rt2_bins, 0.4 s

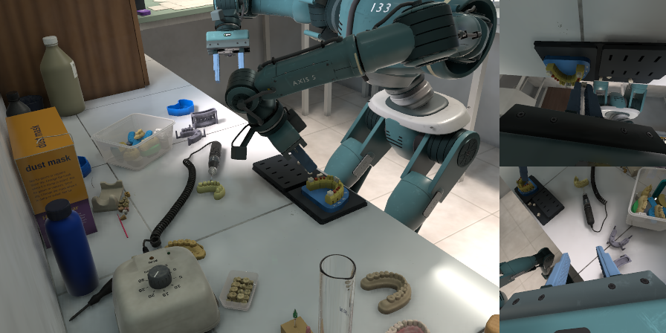R 396 -181 142, 32 54 -77, 86 -51 0, 50. L 430 209 73, -56 14 -82, -25 -97 1, 9. Base. Camera 895 838 515, -41 -77 -49, -87 50 -6

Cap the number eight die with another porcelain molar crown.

0 128 128 128 128 128 128 140 130 131 128 127 129 134 241 128 128 128
